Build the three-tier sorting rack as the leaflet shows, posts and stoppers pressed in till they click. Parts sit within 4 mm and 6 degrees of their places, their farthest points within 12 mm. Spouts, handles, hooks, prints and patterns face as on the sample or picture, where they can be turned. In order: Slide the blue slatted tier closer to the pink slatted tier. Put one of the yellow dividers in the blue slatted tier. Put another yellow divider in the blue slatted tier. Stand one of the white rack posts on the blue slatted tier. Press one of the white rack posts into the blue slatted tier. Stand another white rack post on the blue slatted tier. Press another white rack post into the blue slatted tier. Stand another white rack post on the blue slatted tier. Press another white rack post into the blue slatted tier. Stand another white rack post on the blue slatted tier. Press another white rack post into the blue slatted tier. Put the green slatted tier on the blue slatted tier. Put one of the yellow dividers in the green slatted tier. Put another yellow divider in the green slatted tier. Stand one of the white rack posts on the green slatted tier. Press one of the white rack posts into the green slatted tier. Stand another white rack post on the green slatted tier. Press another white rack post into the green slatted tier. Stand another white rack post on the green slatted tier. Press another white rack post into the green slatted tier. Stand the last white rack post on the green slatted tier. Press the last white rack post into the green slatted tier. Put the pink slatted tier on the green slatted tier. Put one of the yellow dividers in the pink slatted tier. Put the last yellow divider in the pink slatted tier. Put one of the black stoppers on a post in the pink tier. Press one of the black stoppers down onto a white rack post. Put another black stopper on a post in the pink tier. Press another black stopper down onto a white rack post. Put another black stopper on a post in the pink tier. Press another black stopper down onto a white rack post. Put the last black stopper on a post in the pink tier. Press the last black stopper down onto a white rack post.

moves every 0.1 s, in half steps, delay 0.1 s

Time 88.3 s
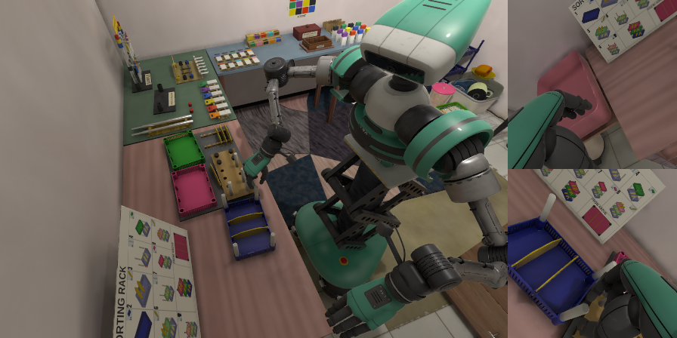C549 R494693400500600500414500450018t515524624i516568626m507545566r490542558l478541553e516634499 L549666288500600500594500534096t515512623i521394624m504394625r487393622l472396602e645658308

R525510515m500499507r500500504l500500502
R513518506r500500502l500500502
R503520503r500500502e501500498
R501520503r500500502
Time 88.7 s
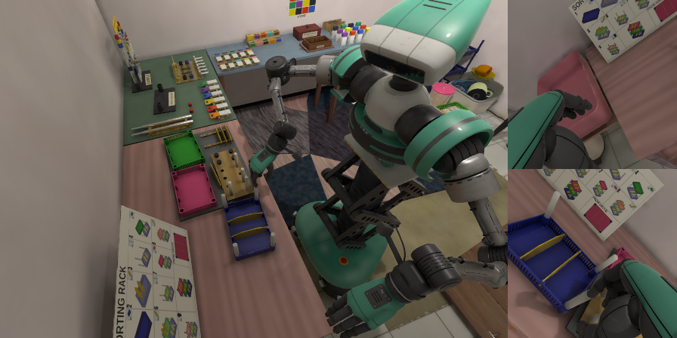C549 R499693403499600499414499450021t515522624i515572626m507544573r490541563l478540557e518635502 L549666288500600500594500534096t515512623i521394624m504394625r487393622l472396602e645658308

R503526505l501500501
R504530506i499501500r500499501l501500501
R502534507
R504538506i500501500r500499501l500500501
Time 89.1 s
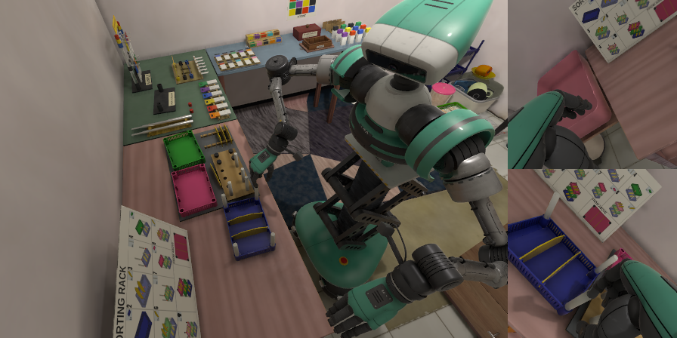C549 R499694403497600498414496450021t515522624i515571625m507544574r490541565l479540558e518635502 L550666288500600500594500534096t515512623i521394624m504394625r487393622l472396602e645658308

hold
hold
R504536508i501501502
hold
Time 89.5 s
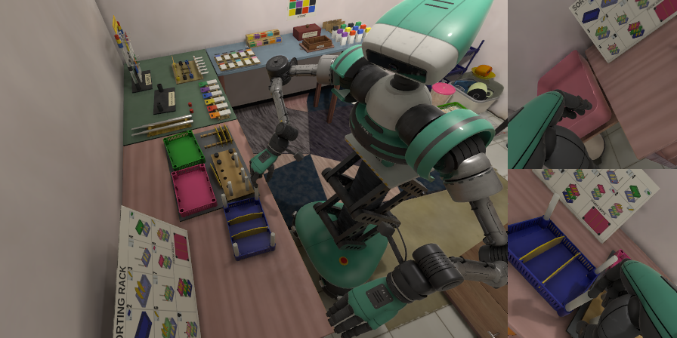C549 R499694403496600497414495450021t515522624i515572624m507544574r490540566l478540559e518635503 L550666288500600500594500534096t515512623i521394624m504394625r487393622l472396602e645658308

R504534508
R503528505
R501518503
R499508502
R498498499
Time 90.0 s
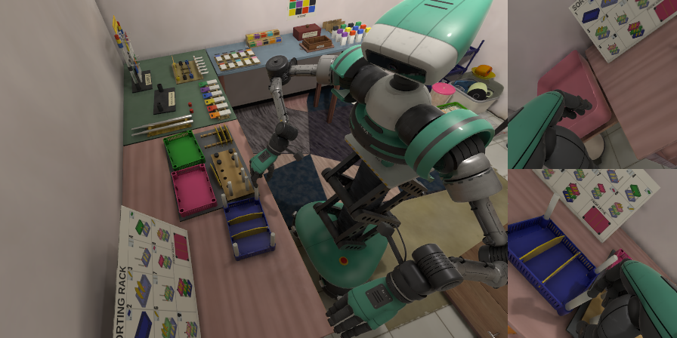C549 R499694403497600498414496450021t515522624i515572625m507544574r490540566l478540559e518635503 L550666288500600500594500534096t515512623i521394624m504394625r487393622l472396602e645658308

R498492499i500500501
R500486500i500500501
R500482500i500499500
R500482500i500499499
